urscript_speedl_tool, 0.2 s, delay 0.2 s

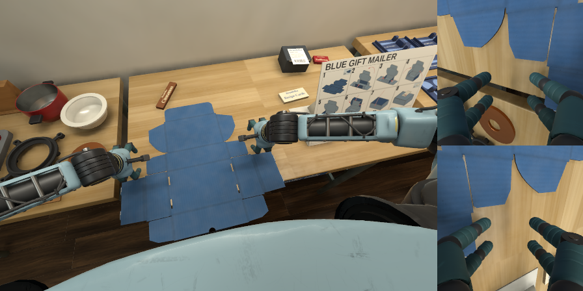R 138 570 358, -10 88 46, -19 -47 86, 50, tips 19 -33 131, 19 33 131, -19 33 131, -19 -33 131. L -294 570 259, -11 88 46, 19 47 -86, 49, tips 18 33 131, 19 -33 131, -19 -33 131, -19 33 131. Base. Head -13 60. Camera 632, 0 87 49, 100 0 0

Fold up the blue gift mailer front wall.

speedl(in_tool([0.000, 0.004, 0.006, 0.00, 0.00, 0.00]), a=5) # right
rq_move(142) # right
set_thumb([0.000, 0.000, 0.000]) # right
set_index([0.000, 0.000, 0.000]) # right
set_middle([0.000, 0.000, 0.000]) # right
set_ring([0.000, 0.000, 0.000]) # right
speedl(in_tool([0.000, -0.004, 0.006, 0.00, 0.00, 0.00]), a=5) # left
rq_move(141) # left
set_thumb([0.000, 0.000, 0.000]) # left
set_index([0.000, 0.000, 0.000]) # left
set_middle([0.000, 0.000, 0.000]) # left
set_ring([0.000, 0.000, 0.000]) # left
set_base([-0.113, 0.000, 0.00])
set_head([0.00, 0.00])
